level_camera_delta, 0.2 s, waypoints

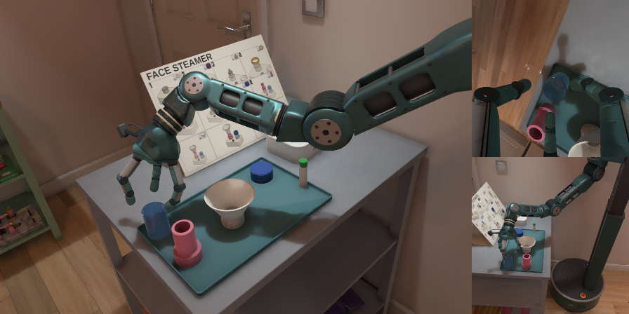R -223 492 622, -28 94 -18, 79 33 51, 71, tips 0 -43 152, 38 22 152, -38 22 152. Base. Camera 601, -5 55 83, 100 9 0

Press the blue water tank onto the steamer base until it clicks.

R498503499500500501501t500500500i501501500m499500500 B500500500
